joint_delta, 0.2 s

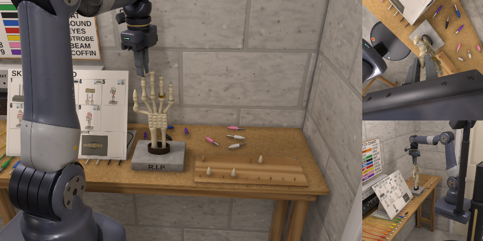R joints 1 21 72 -1 87 -80, 495 -11 322, -1 -1 -100, 98 -19 -1, 14. Torso joints 508. Base. Camera -329 -404 674, 82 28 -50, 31 -95 -1

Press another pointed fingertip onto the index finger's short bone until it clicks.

R500500502500498500486 B500500500
